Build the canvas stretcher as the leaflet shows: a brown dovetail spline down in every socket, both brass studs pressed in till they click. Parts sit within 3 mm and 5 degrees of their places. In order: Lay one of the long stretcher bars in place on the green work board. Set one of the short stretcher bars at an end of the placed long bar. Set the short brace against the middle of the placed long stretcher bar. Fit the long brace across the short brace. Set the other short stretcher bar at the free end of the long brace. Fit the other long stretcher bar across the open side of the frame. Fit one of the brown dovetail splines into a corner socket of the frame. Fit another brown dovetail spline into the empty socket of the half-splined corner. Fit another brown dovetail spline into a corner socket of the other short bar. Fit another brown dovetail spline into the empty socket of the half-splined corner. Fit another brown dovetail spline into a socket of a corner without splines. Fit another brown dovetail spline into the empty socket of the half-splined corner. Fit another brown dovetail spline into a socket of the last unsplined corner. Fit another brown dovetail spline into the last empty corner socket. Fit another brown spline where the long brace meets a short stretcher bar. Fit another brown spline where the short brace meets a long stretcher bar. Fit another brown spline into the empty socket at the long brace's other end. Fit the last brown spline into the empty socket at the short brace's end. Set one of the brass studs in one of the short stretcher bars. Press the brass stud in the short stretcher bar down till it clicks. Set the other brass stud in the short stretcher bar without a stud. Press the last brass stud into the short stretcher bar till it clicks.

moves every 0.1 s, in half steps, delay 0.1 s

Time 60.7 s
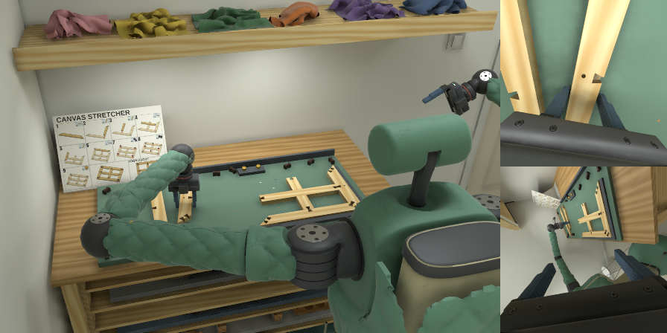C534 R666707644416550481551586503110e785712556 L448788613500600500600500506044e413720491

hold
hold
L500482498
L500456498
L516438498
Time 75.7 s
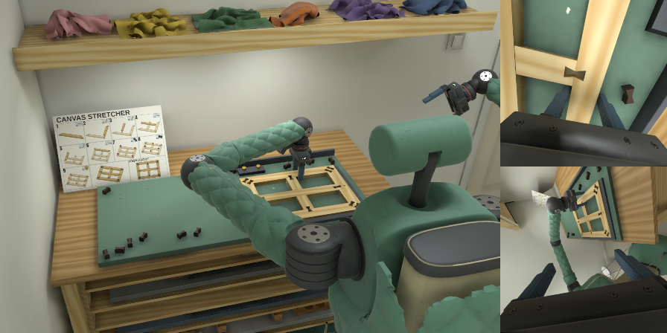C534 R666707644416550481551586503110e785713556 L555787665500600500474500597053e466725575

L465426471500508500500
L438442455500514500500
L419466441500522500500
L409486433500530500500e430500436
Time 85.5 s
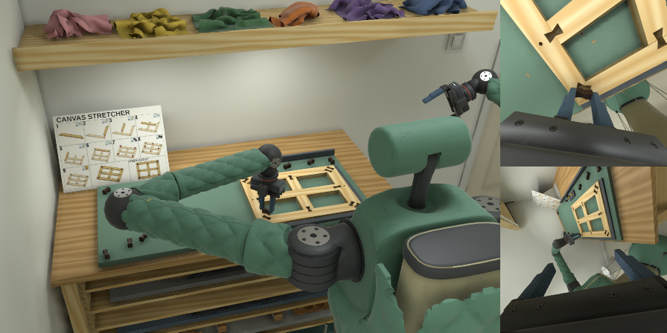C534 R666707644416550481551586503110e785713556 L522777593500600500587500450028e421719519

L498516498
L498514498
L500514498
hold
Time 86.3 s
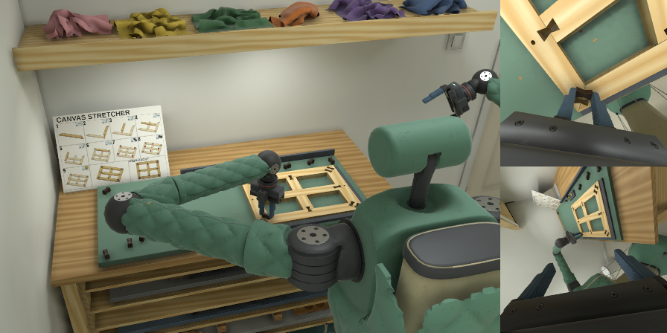C534 R666707644416550481551586503110e785713556 L522782593501600500587500450028e421722518

L498510498
L498502498500500500510
L499500496500500500508
L499498496
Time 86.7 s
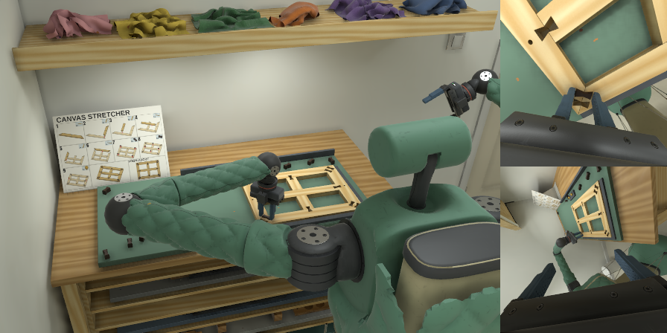C534 R666707644416550481551586503110e785713556 L522784593501600500587500450038e421723518

hold
L498492498
L495468497e501482504
L487444495500500500507
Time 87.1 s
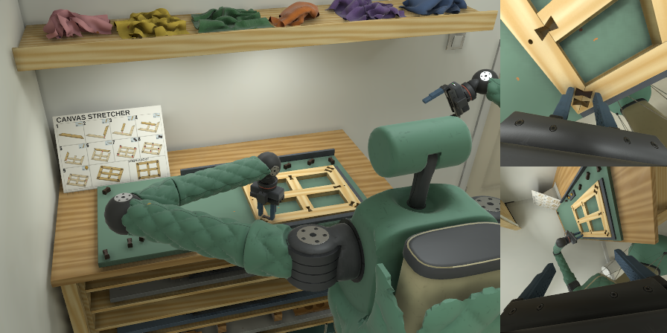C534 R666707644416550481551586503110e785713556 L522783593500600500587500450036e421722518

L455442482500504500500
L419460467500508500500
L395474460500510500500
L388488460500512500500
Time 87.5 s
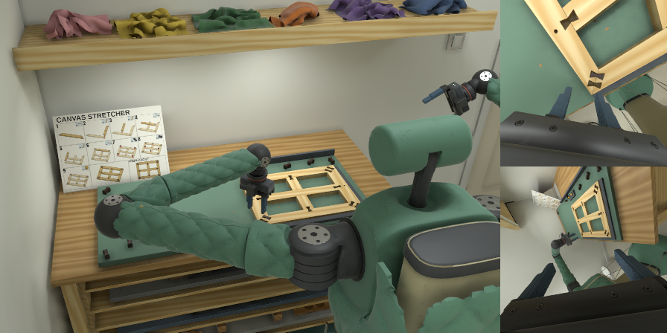C534 R666707644416550481551586503110e785712556 L510773589500600500585500447043e417717508

L388496460500514500500e475488391
L391498461500516500500
L391498461500516500500
L393500461500516500500
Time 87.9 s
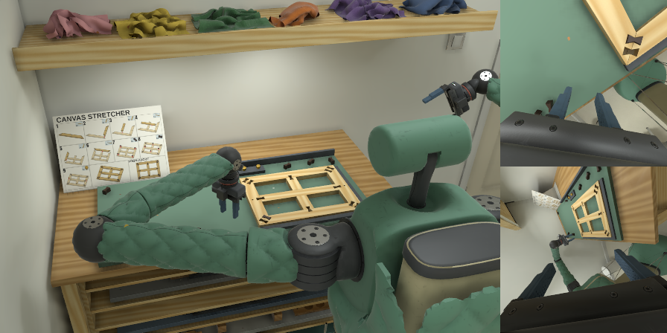C534 R666707644416550481551586503110e785712556 L487772581501600500579499438043e411715483

L390498459500516502500
L388498460500514502500
L388498460500514500500
L388498460498516500500
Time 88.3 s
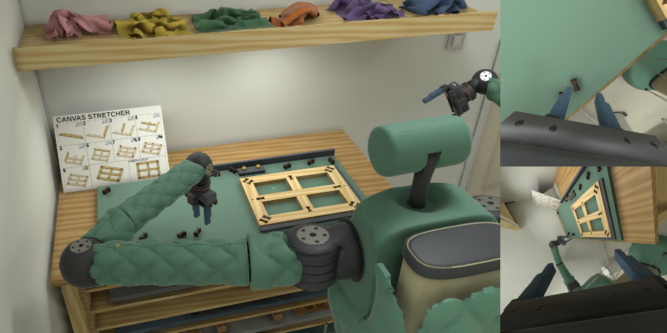C534 R666707644416550481551586503110e785712556 L461772572501600500570500429043e410714456

L388498460498516502500
L388498460500514502500
L391498461500514502500
L392498459500516500500
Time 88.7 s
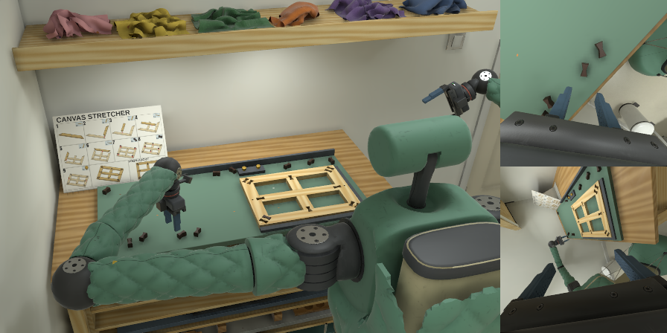C534 R666707644416550481551586503110e785712556 L441772565500600500563499422043e412713444

L390498459500516500500
L390498459500514502500
L393496463500514502500
Re496500509 L393498461500514502500e508504473
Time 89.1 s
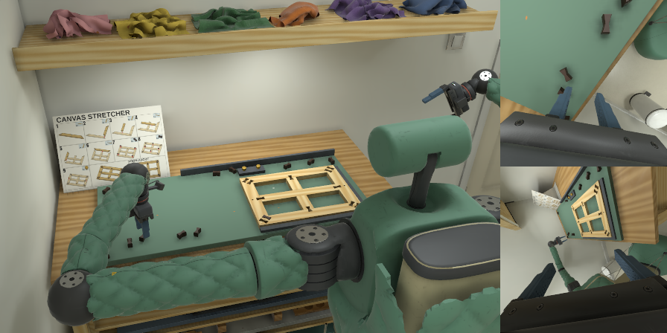C534 R666707644416550481551586503110e785712556 L414772556500600500553500415043e415711430

L393500461500514500500e505504478
L399502462500510500500e503502485
L420508471500506502500e501498494
L444516478e498502500
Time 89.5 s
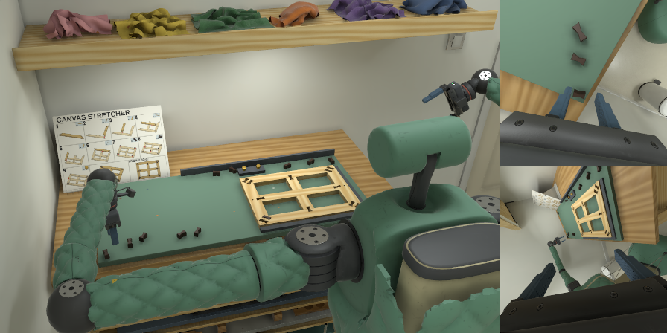C534 R666707644416550481551586503110e785712556 L395773549501600500546499411043e416712425

L473510488e497502505
Re497506507 L493500495e495502507
hold
hold
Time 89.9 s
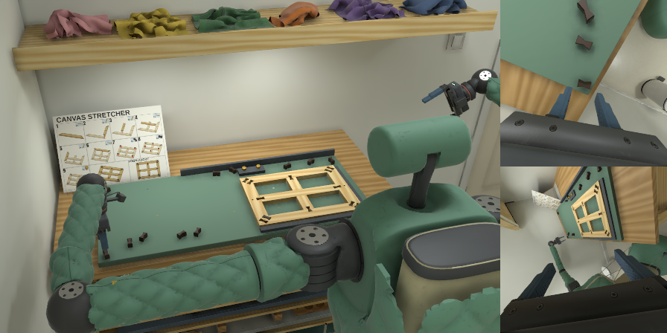C534 R666707644416550481551586503110e785712556 L390776547500600500546500411043e417712424

hold
hold
L502496500
L504496501
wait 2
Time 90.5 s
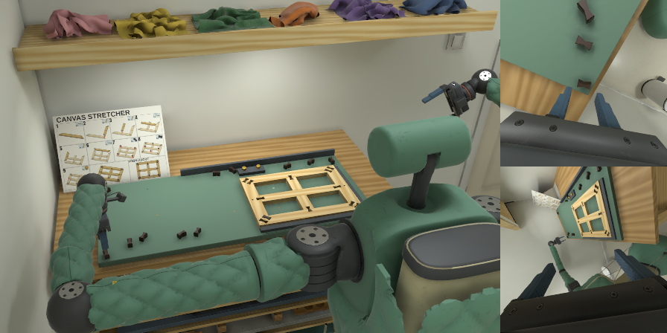C534 R666707644416551481551586503110e785712556 L390775547500600500546500411043e417712424

hold
L502518498
L503538495
L501548496
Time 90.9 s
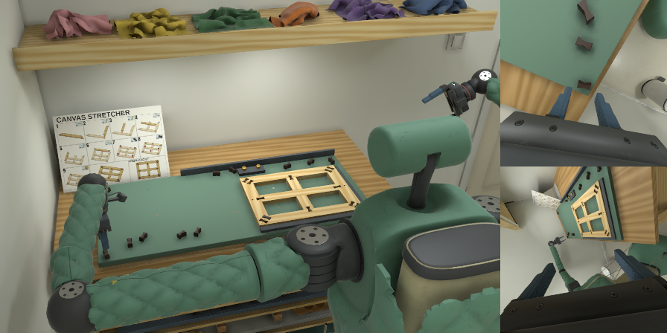C534 R666707644416550481551586503110e785712556 L390777547500600500546500411043e416712424

L502542498
L502524500500502500500
L502506500
L502498498
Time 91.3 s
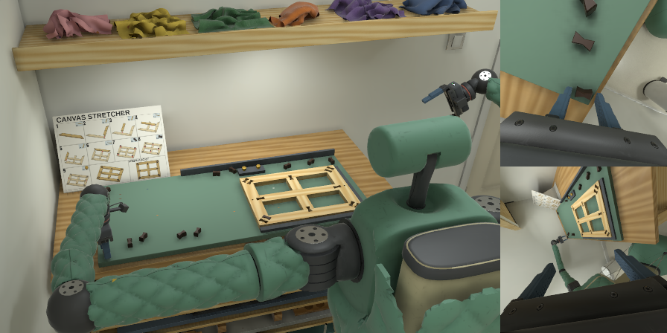C534 R666707644416551481551586503110e785712556 L390786547500600500545500411043e416712425

L502496498500500500474
hold
hold
hold
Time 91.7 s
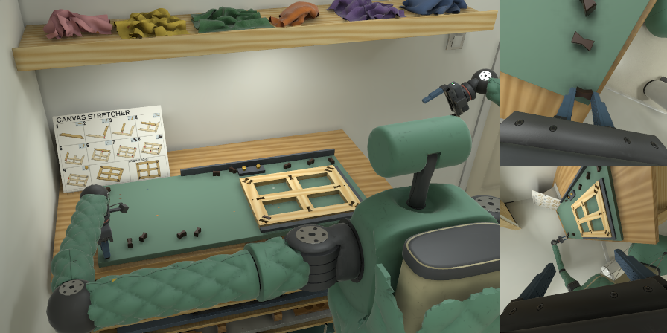C534 R666707644416550481551586503110e785712556 L390786547500600500545500411029e416712425

L502492498
L502468498
L508442500500498500500
L540434511500496500500
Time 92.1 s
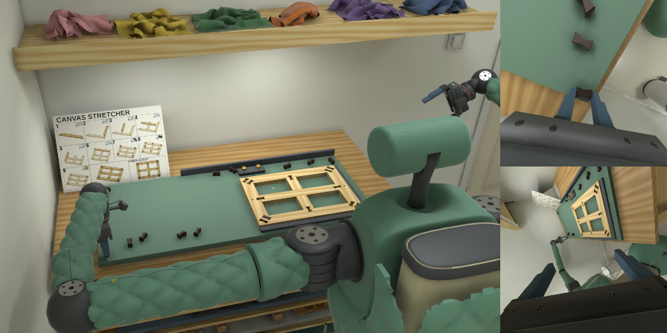C534 R666707644416551481551586503110e785712556 L390782547500600500545500411028e416712425

L575442522500494500500
L599464531500490500500
L608482535500486500500
L612494534500484500500
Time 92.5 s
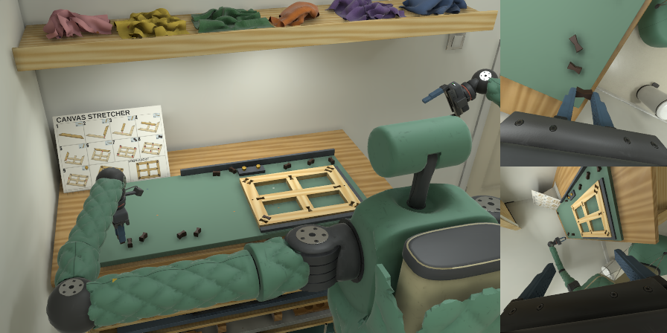C534 R666707644416550481551586503110e785712556 L406772552500600500551500414028e416711426

L610498532500486498500
L610498532502486498500
L610498534502484500500
L612496534500484500500
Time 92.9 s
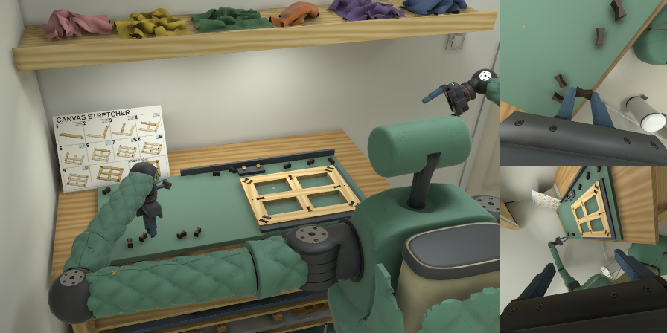C534 R666707644416550481551586503110e785712556 L432772561499600500561500421028e413712436

L610496534500484498500
L612498534500484498500
L610498532500484500500
Re496504509 L608498533500486500500e490498591
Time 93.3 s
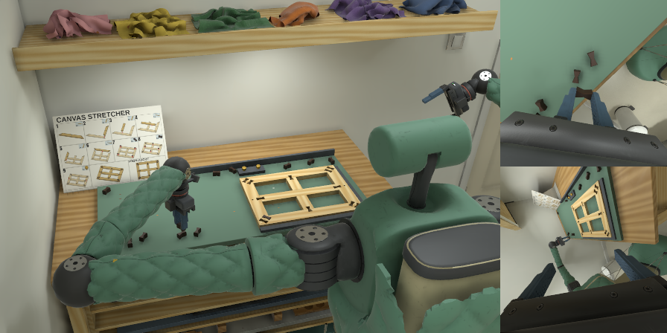C534 R666707644416550481551586503110e785712556 L453772567500600500569500428028e411714446

L610498534500484498500e492494598
L610496534502484500500e497500603
L612500532500484500500e501508611
L608496533500484500500e505506614
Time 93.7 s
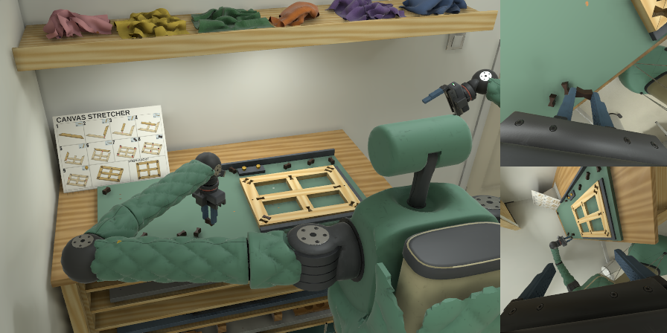C534 R666707644416550481551586503110e785713556 L476772575499600500577500436028e410714465

L608496533500486498500e510504617
L612498534502484498500
L608500533502484498500
L604502532500488500500
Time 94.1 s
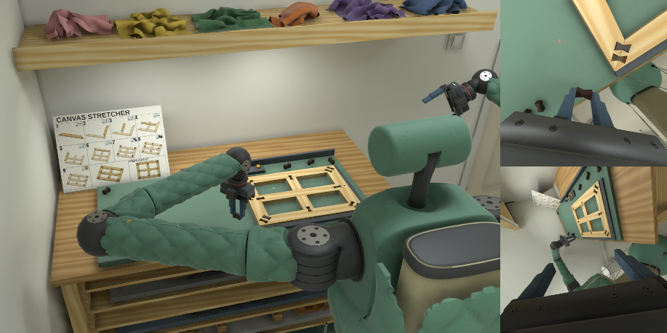C534 R666707644416550481551586503110e785713556 L500772582500600500584500446028e412715488

L599504529500492500500e533510618
L577512521e526506588
Re495498507 L548518512e519510557
L519512504
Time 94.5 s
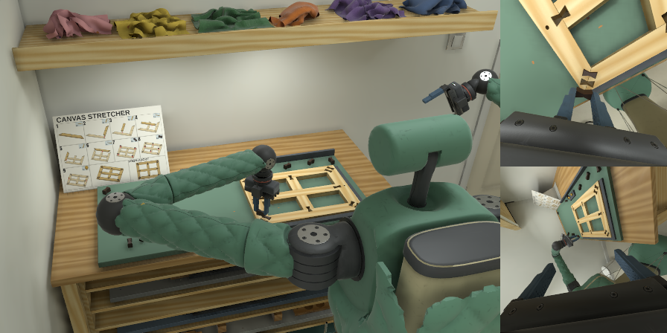C534 R666707644416550480551586503110e785713556 L519775588499600499587500450028e418718513

hold
L500498498
L500498498
hold
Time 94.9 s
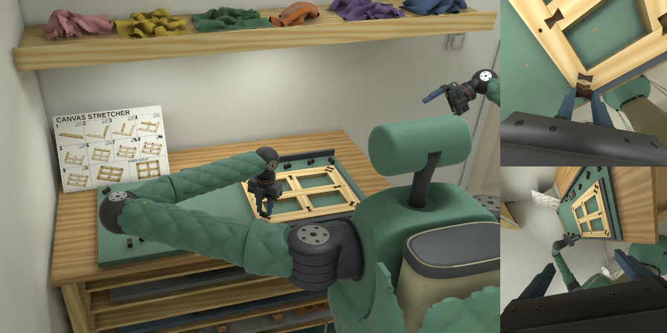C534 R666707644416550481551586503110e785712556 L520776589500600500587500450028e419718514

hold
L495498497
hold
hold
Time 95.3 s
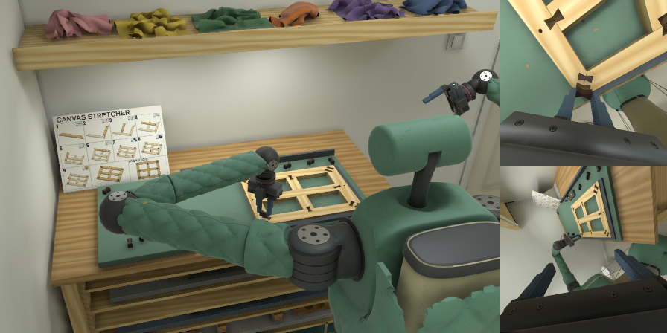C534 R666707644416550481551586503110e785712556 L520776589500600500587500450028e419718514

hold
hold
L498508498
L498516498500498502500
L500520498
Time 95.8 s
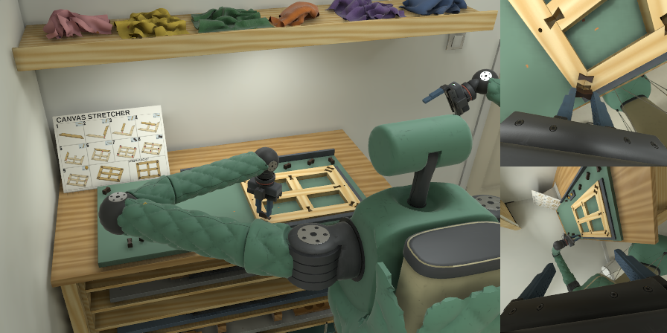C534 R666707644416550481551586503110e785712556 L519778589499600500587500450028e419719513

L500518498
L499516496
L499514496
hold
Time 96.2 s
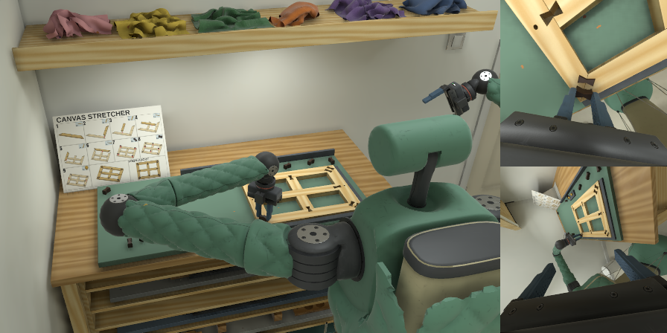C534 R666707644416550481551586503110e785712556 L520781589499600500587501451028e419720514

hold
L498498498
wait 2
L500504498
L500510498
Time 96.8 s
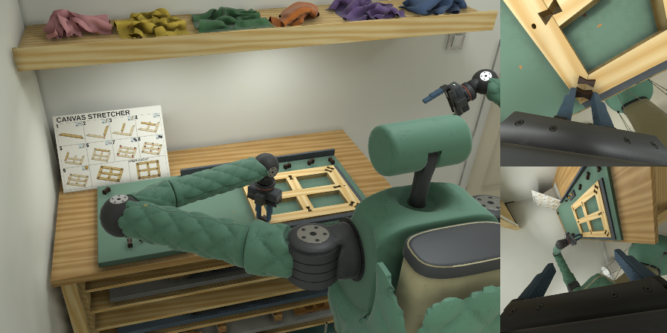C534 R666707644416550481551586503110e785712556 L519782589499600500587501451028e419721514

L500508498
L500502498502500498510
L500500498502500500508
L499500496500500500500
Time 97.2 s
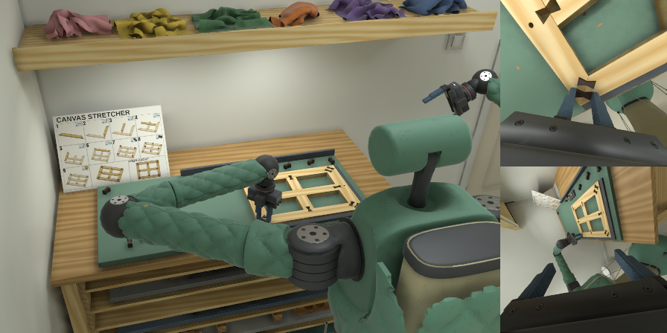C534 R666707644416550481551586503110e785712556 L520784589499600500587501451028e419722513

hold
L498494498
L496470499
L489448496500502500507
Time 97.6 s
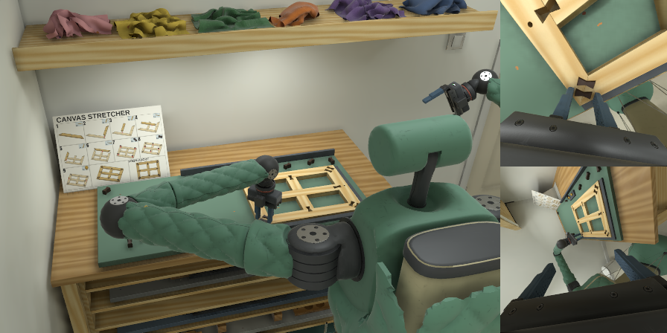C534 R666707644416550481551586503110e785712556 L520784589499600500587501451036e419722513

L460444489500506500500
L428454480500510500500e477474434
L405472472500516500500e474482412
L397486472500520500500e474488403
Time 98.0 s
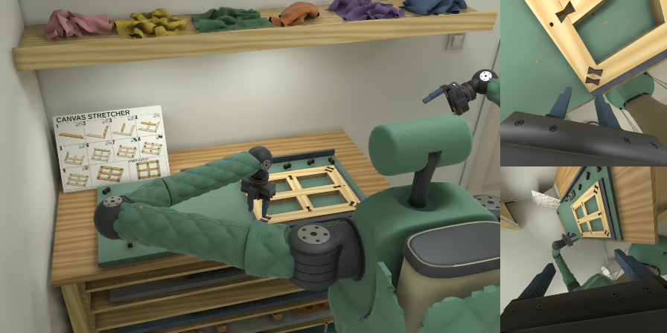C534 R666707644416550481551586503110e785712556 L512774587499600500585501447043e416717505

L393496473500522500500
L396498475500522500500
L396498475500522500500
L397500472500522500500
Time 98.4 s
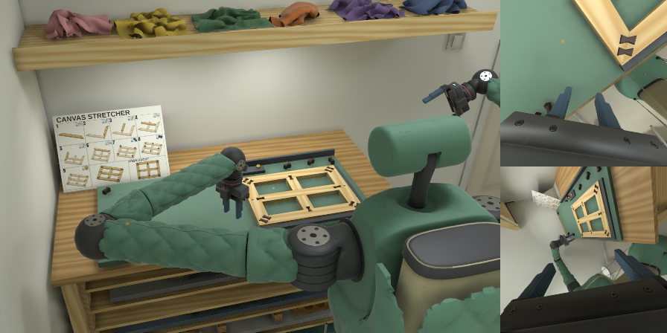C534 R666707644416550481551586503110e785712556 L490772582500600500576500435043e411715483

L397498472500522500500
L393496473500524500500
L396498475500524500500
L396500475500522502500
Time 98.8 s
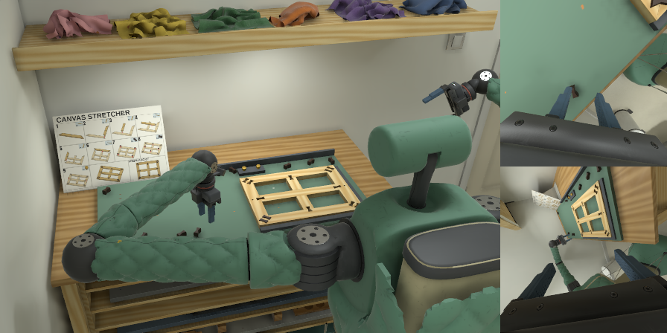C534 R666707644416550481551586503110e785712556 L468772576500600500564500423043e410715464

L395498473500522502500
L397498472500522500500
L395498473500522500500
L396498475500524502500
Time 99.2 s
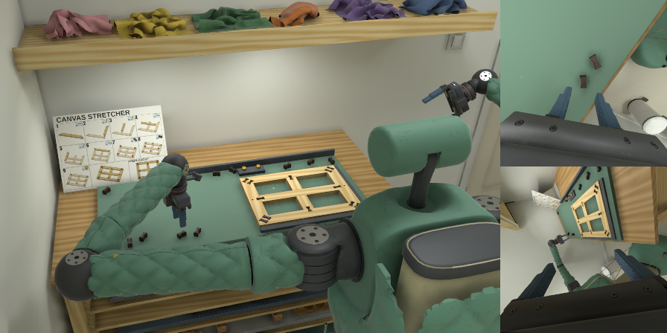C534 R666707644416550481551586503110e785712556 L446772571500600500550500413043e411714449

L396498475500524502500
L398498474500522500500
L398498474500518500500
L406502476500514502500
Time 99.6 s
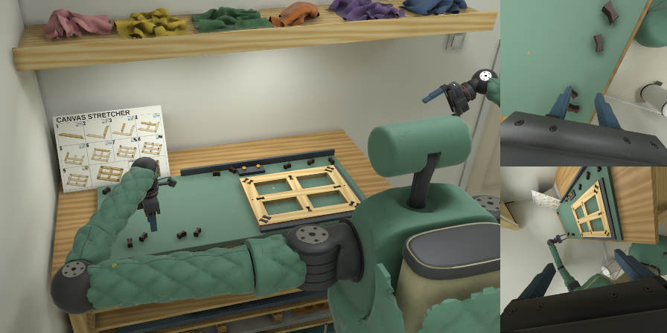C534 R666707644416550481551586503110e785712556 L421773565501600500533500406043e413713438

L426510480500510502500
L449516485
L475510491
hold
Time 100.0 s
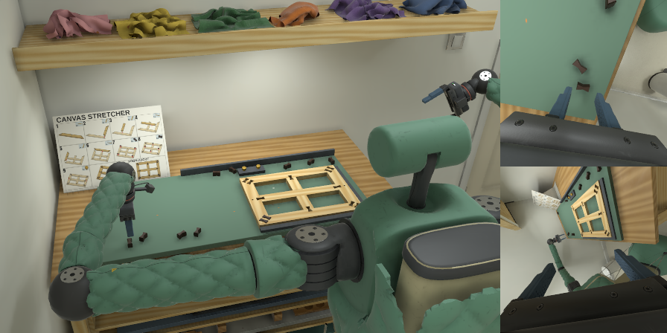C534 R666707644416550481551586503110e785712556 L407775562500600500527500404043e413712435

hold
hold
hold
hold
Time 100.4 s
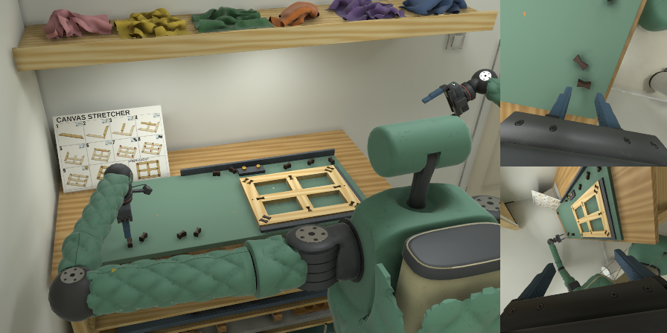C534 R666707644416550481551586503110e785712556 L406775561500600500527500404043e413712435

L504496499
hold
hold
hold
L502518500
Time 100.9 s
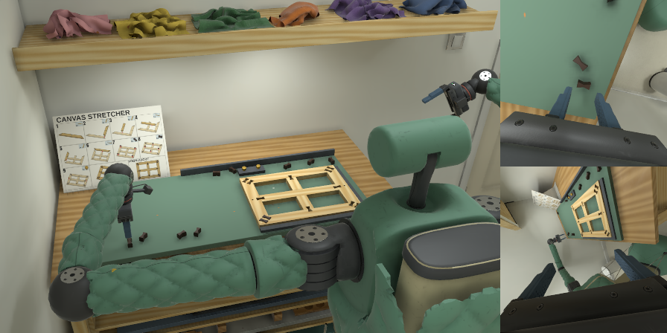C534 R666707644416550481551586503110e785712556 L407775561500600500527500404043e413712435

L502540498
L502550498
L502542498
L502524498
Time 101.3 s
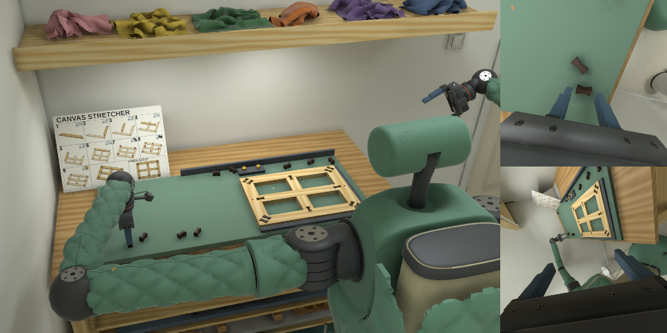C534 R666707644416550481551586503110e785712556 L407784561500600500527500404043e413713436

hold
hold
L502496498500500500474
hold
hold
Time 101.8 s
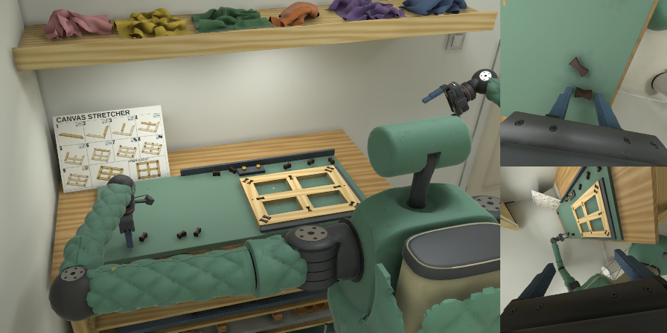C534 R666707644416550481551586503110e785712556 L407786561500600500527500404043e413713436

hold
L500492500
L502468500
L508444500
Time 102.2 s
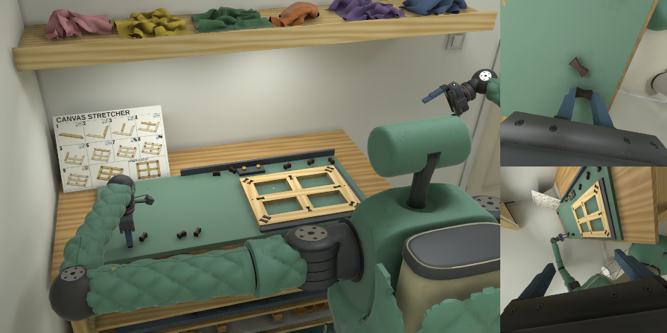C534 R666707644416550481551586503110e785712556 L407786561500600500527500404028e413713436

L537436508500502500500
L570442517500504500500
L594462524500508500500
L605482527500510500500
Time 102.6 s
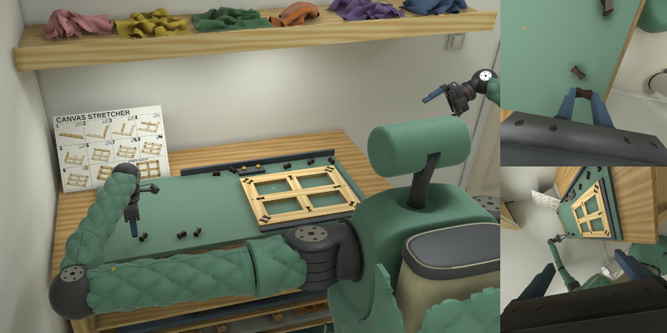C534 R666707643416551481551586503110e785712556 L414774563500600500526500403028e413713437

L607494529500512500500
L609498528500512498500
L611498526500514498500
L609498526500514500500
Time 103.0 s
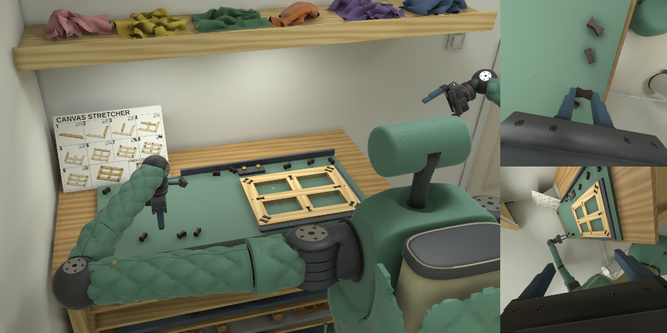C534 R666707644416550481551586503110e785712556 L436772570500600500518500402028e411714446

L609498528500514500500
L610498530500514498500
L609498528500516498500
L609498528502516500500e499478593
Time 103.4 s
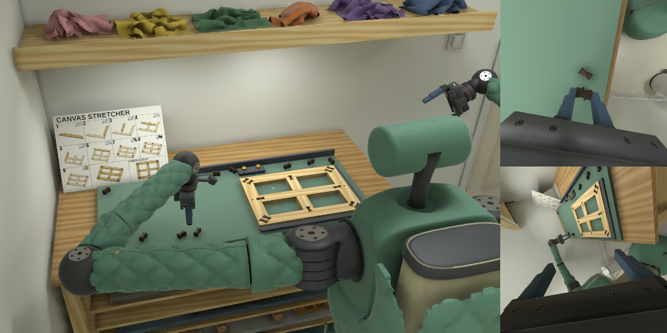C534 R666707644416550481551586503110e785712556 L459772576500600499508500400028e410718460

L607498527502514500500e501468594
L617496529502514500500
L620498530500516500500
L611496530500516498500
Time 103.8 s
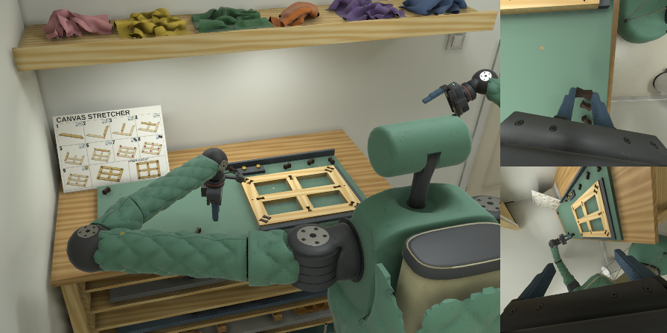C534 R666707644416550481551586503110e785713556 L482773582500600500497500400028e410715478

L607498529500514498500
L604498525500514500500e526504613
L606498525500514500500e533502618
L607498527500514498500e536502615
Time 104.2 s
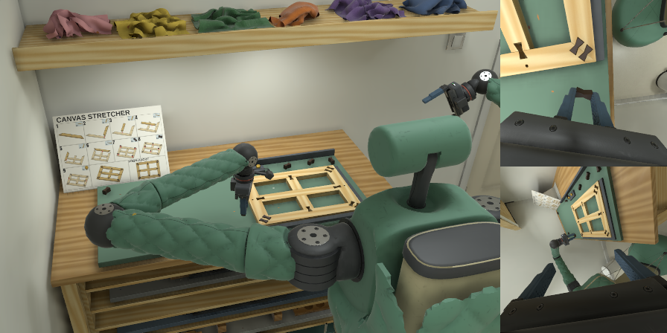C534 R666707644416550481551586503110e785712556 L505772589499600500486500401028e415716501

L607500527500514498500e545510617
L607498527502514500500e551508616
L607498527502514500500e559506616
L605496527502514500500e565506612
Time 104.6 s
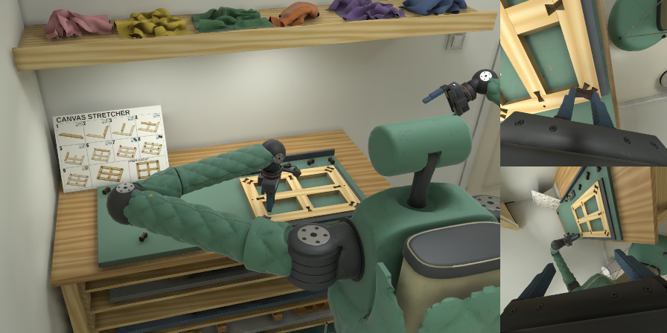C534 R666707644416550481551586503110e785712556 L528772595500600500476499403028e423717525

L605496527500514498500e565506606
L607498527500514498500e573508604
Re496502509 L607498527502514500500e579506603
L604498525502514500500e579506595
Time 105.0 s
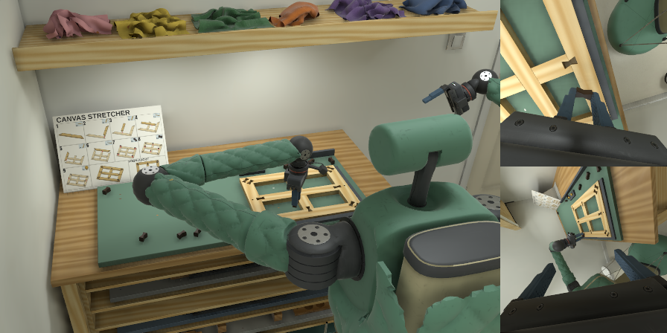C534 R666707644416550481551586503110e785711556 L554772602500600499465499406028e441717552

L607498527500514500500e587510593
Re496500509 L607494529500514498500e594504589
L609496526502514498500
L604500525502512500500
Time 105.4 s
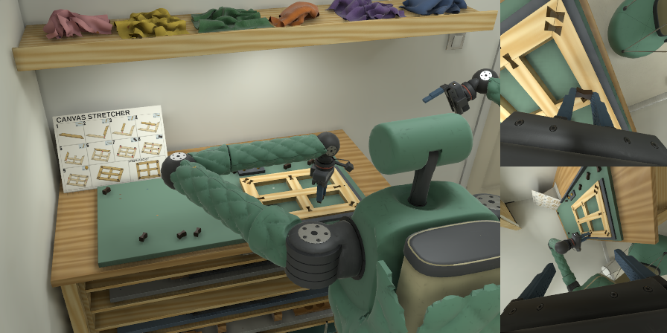C534 R666707644416550481551586503110e785712556 L577773608500600499455499410028e460718571

L600498526502508500500
L594506524500506500500
L572512518
L545516510
